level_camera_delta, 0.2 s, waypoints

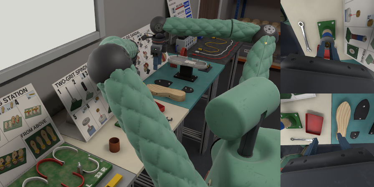R 95 602 1336, 0 100 0, 33 0 94, 64. L -49 649 1136, 0 100 0, -64 0 77, 16. Camera 1681, 0 50 86, 100 -1 0

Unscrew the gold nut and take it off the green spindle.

R500500500 L500501500500495500492
